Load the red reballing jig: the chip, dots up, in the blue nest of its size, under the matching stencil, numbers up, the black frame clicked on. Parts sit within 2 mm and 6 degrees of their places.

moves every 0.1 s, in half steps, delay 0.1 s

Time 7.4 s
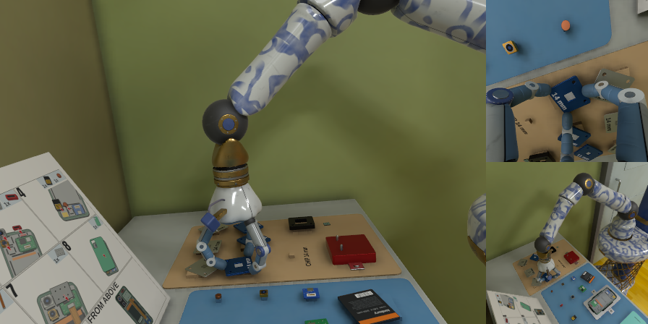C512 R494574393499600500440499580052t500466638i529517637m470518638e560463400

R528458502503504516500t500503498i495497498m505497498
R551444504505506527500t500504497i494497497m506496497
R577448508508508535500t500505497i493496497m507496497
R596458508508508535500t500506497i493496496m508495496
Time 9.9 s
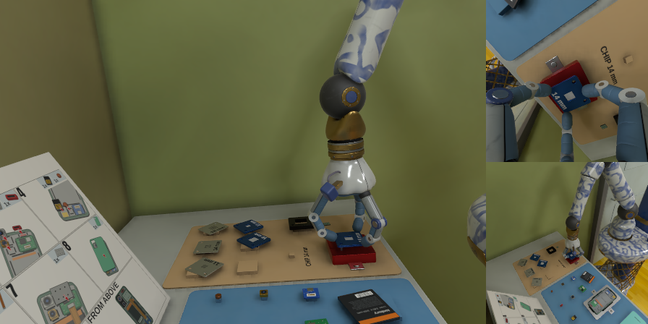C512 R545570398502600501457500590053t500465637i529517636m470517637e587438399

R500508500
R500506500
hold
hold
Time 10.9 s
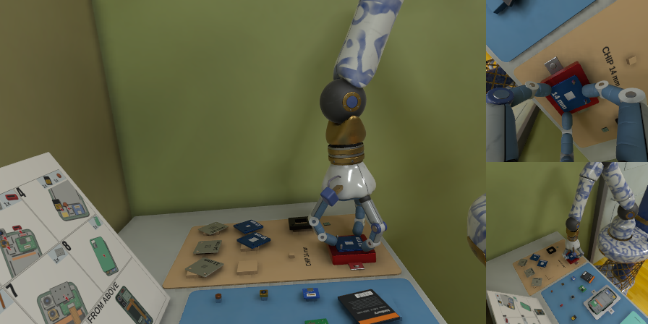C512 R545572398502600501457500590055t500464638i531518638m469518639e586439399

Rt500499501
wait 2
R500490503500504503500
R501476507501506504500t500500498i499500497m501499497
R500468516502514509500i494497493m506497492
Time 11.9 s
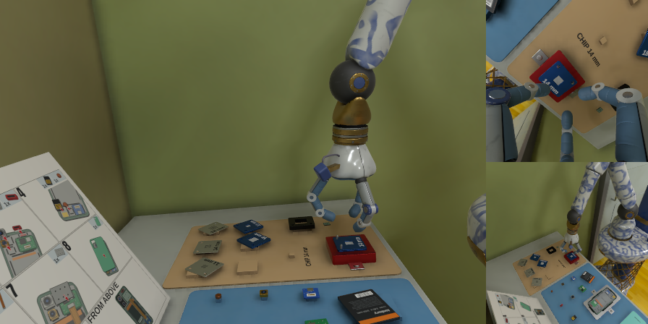C512 R544563406489599505479492597042t500463637i521512633m478513633e595433395

R495490554504540517500i495497500m505497500
R493496558500540513500t500502499i499500499m501499499
R493500560497542505500t500512493i490494494m510494494
R493508560492542496500t500505495i498499500m502499500e488518539
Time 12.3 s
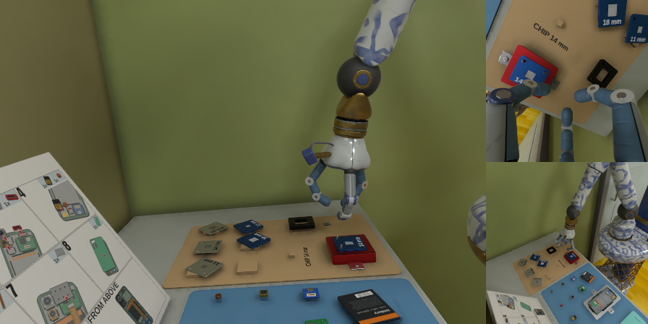C512 R542562418482598510509492599033t500466636i517510631m483510632e596433396

R491512557488540489500t500508496m502499501
R492520553487538485500t500507500m498501503
R492526546486536483500t500507500
R494532536488532486500t500506500
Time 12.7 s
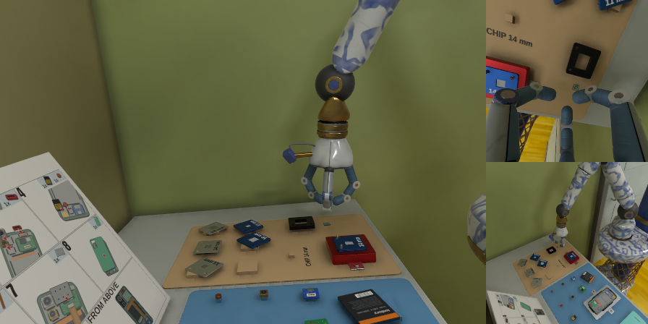C512 R541566429494600504536498593023t500476633i515509632m485509633e591440406

R496536529491526489500t500502499i498499499m502499499
R499532517495518494500t500509495i489494493m511494493
R498526507497510497500t500502500i501500500m499500500
R501514502t500503499i497498498m503498498
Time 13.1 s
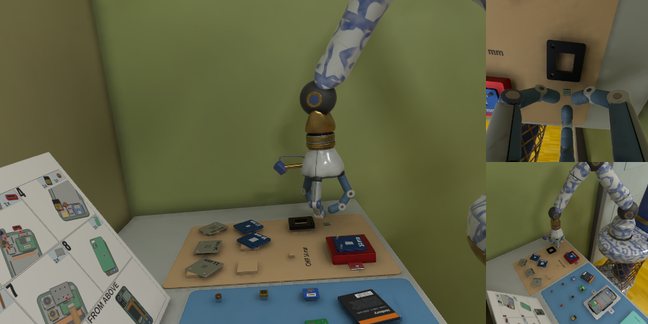C512 R541573433500600499549501587010t500483630i510506629m490506629e585446411

Rt500499503i506503504m494503504
R500500500m496502502
hold
hold
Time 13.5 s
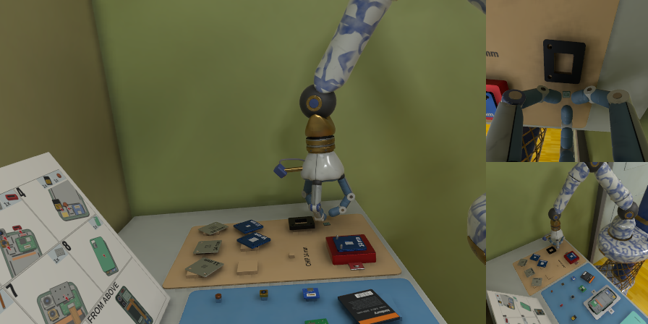C512 R541573433500600500549500587019t500482633i515509633m485508632e585446411

hold
R502506499500502500500
R502514499503502500500
R499518498
R499516498
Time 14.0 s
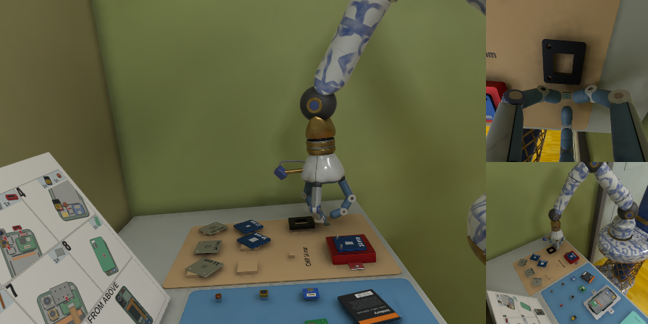C512 R541575433500600501550500587020t500482633i516509633m484509633e583447411

R500512500
R500508500
hold
R500502500
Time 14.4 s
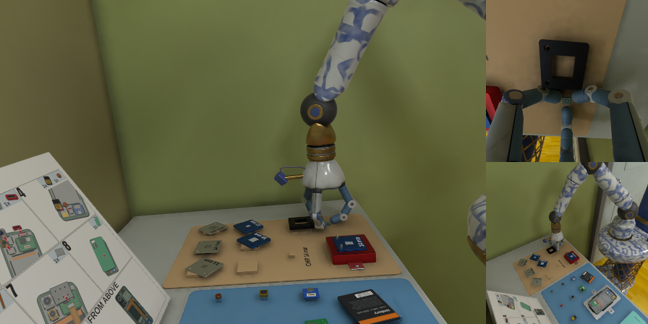C512 R541578433500600501550499587020t500482633i516509633m484509633e582448411

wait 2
Rt500503500i497499500m502499500
Rt500506500i495498500m504498500
hold
Rt500505500i495497500m504498500
Rt500504500i496497500m504498500
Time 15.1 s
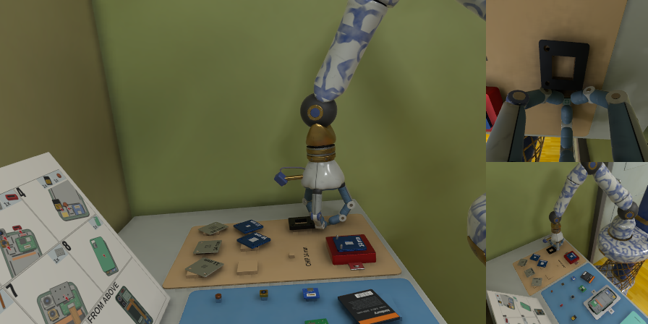C512 R541578433500600501550499587012t500487633i512507633m487507633e582448411

Rt500500499i499499499m501500499
Rt500501498i497498497m503498497
hold
hold
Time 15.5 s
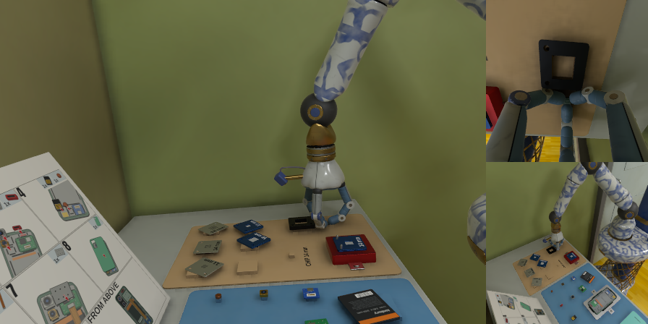C512 R541578433500600501550499587010t500488633i511507633m488507632e582448411

hold
R502488499500498500500
R502476496501494502500
R502468493503480503500
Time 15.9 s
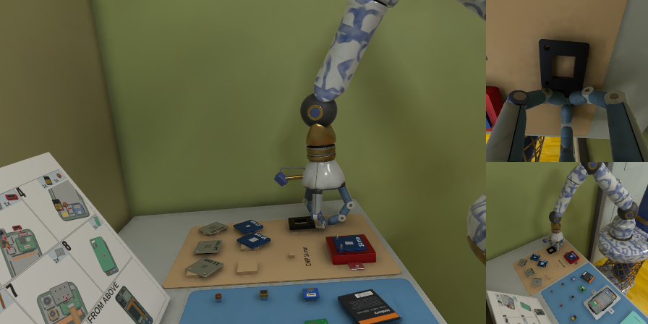C512 R541576433500600501549499587010t500487633i511507633m488507632e584447410

R501468489504466505500
R501470483505454506500
R502472480508446506500
R503476479508444506500e531478490
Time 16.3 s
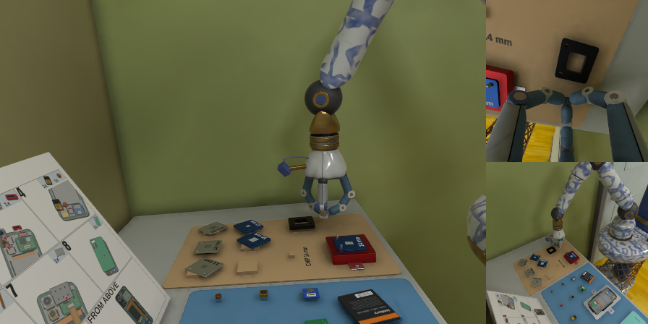C512 R541571430496600503529498596010t500487633i511507633m488507632e588443408

R503480479508444506500e530480493
R504484476511444507500e527482488
R502486475511444507500
R502488475511446504500
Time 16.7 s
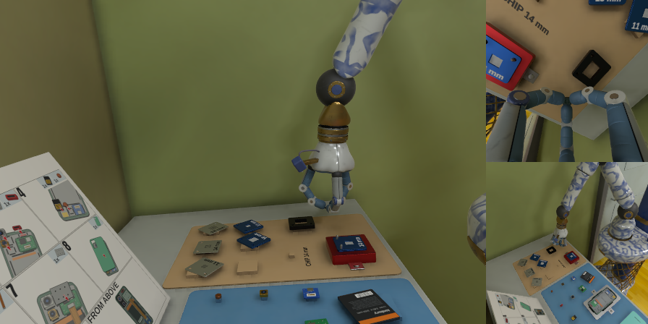C512 R541566425488599508484490598010t500487633i511507633m488507632e595438405

R504488476511446504500
R502490475513444503500
R504492476511444501500
R502494475510444499500
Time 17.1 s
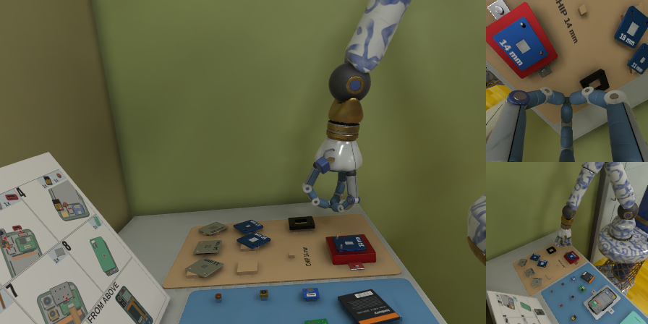C512 R542564420482598511447481583010t500487633i511507633m488507632e597435401

R504496476510446497500
R502496475510444497500
R502498475509444495500
R502498475508444494500
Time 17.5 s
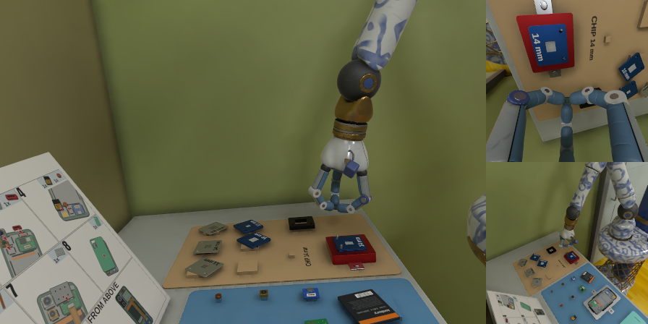C512 R542563415480597510421478558010t500487633i511507633m488507632e599434400

R501500476508444491500
R501500476507444489500e505506522
R501502476504446489500
R502504477504446489500
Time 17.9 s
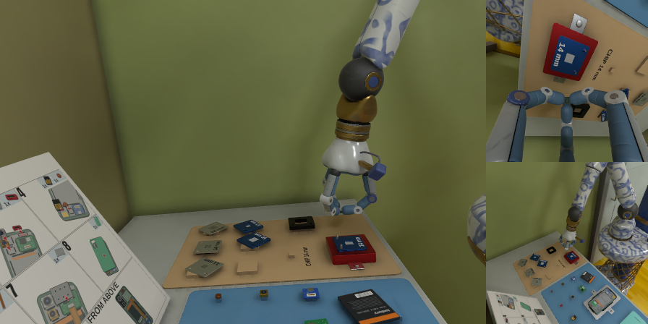C512 R543563409483598508403482515010t500487633i511507633m488507632e600435404

R502504477503444487500
R501504476501444489500
R500506479501444489500
R502508477500444487500
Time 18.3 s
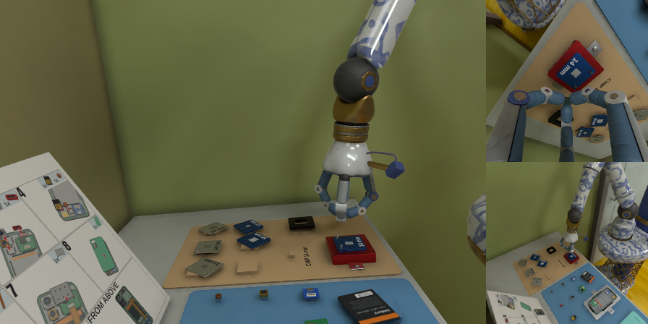C512 R543564405489599504404490475010t500487633i511507633m488507632e599438409

R500510479500444487500
R500512482499444490500e490528535
R500514482498444491500
R503516485499448493500
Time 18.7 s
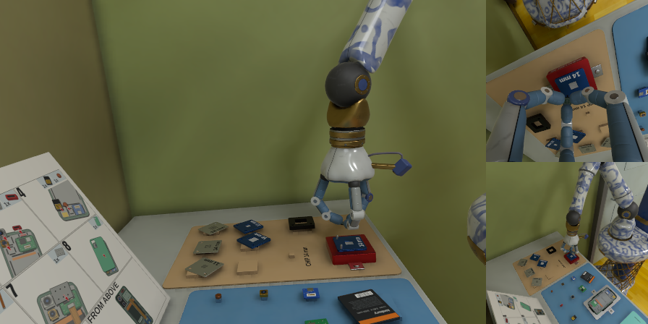C512 R543566400496600501421498439010t500487633i511507633m488507632e597443416

R501518489499454493500
R501518492499466496500
R500516494499480498500
R500510497500490500500
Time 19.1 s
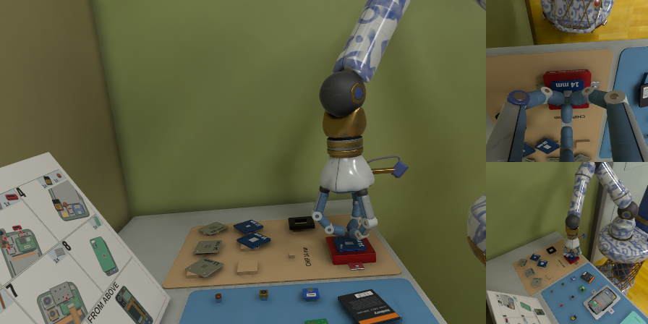C512 R544570398500600500442500418010t500487633i511507633m488507632e594447419

hold
hold
hold
R501504502
R501506502
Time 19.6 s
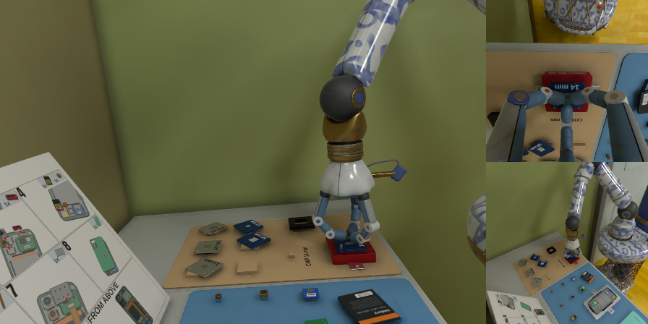C512 R544571398500600500445500417010t500487633i511507633m488507632e593448420

R500508500m502498499
R500508500
R500506500
hold
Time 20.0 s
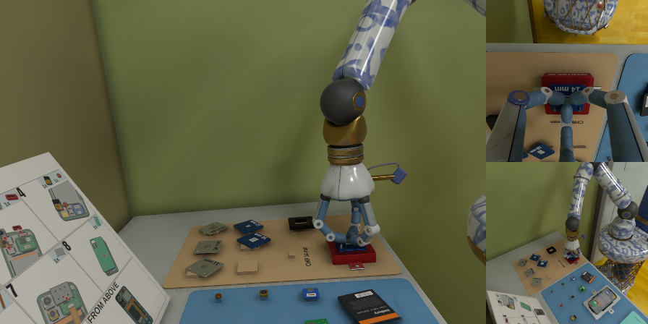C512 R544572398500600500445500417010t500487633i511507632m488506632e593448420

hold
R500500500503498500500
R502502499503496500500
hold
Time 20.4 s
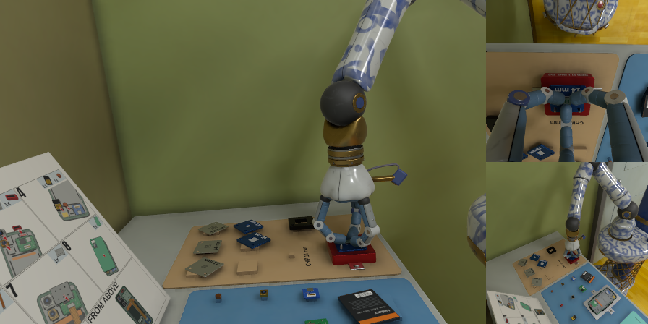C512 R544573398500600500445500416010t500487633i511507632m487506633e592448420

R500500500
hold
Ri498498499
Ri499498499m502500499
Rt500501500i499499500m501500500
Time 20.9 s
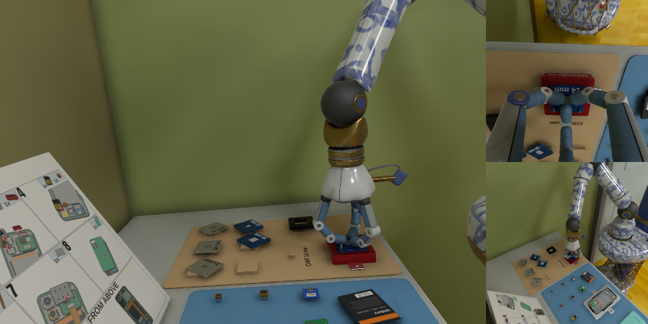C512 R544573398500600501446501416010t500487633i511507632m487506633e592448419

Rt500499500i501500500m499500500
Rt500498500i501501500m498501500
Rt500497500i502501500
Rt500497500i503502500m497502500
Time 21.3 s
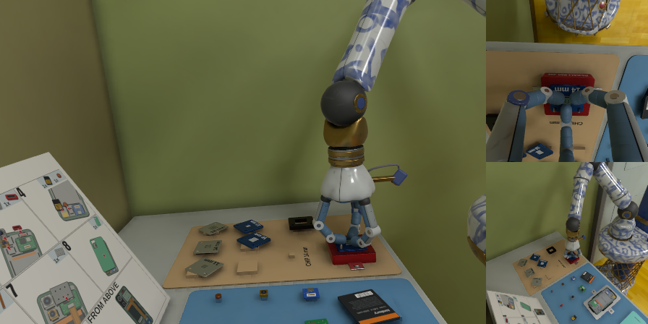C512 R544573398500600501446501416011t500487633i512507632m487506632e592448419

Rt500496500i503502500m497502500
hold
hold
hold
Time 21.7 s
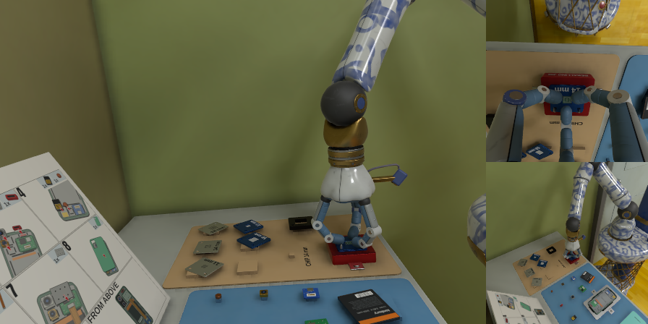C512 R544573398500600501446501416019t500482632i515509632m484508632e592448419

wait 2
R496484501500500503500
R487468503501500507500t500497500i503502500m497502500
R468458509506500516500t500492500i508504500m493505500e524474482
R449458514509502526500t500487501i512507500m489508501e519470473
